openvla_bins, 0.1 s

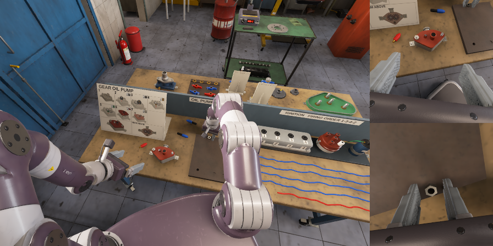R 149 85 1039, 0 59 80, -92 -30 23, 38. L -215 147 674, 35 -2 94, 85 42 -31, 94. Base. Camera 908, 0 -61 -79

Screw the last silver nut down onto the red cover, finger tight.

128 128 128 128 128 128 26 128 128 128 128 128 128 255 128 128 128
